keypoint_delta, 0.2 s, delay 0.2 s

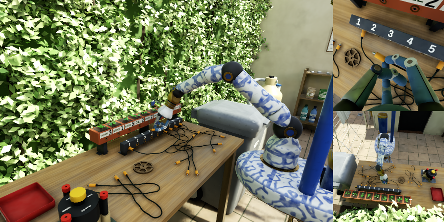R -40 483 1098, -47 88 -8, 64 40 65, 14, tips 0 29 102, 5 -3 140, -9 -3 142. Base. Camera 602, 1 32 95, 100 -4 0

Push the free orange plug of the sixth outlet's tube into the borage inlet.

R502500502493496495504503506t500500500i477497484m519499489 B504448500
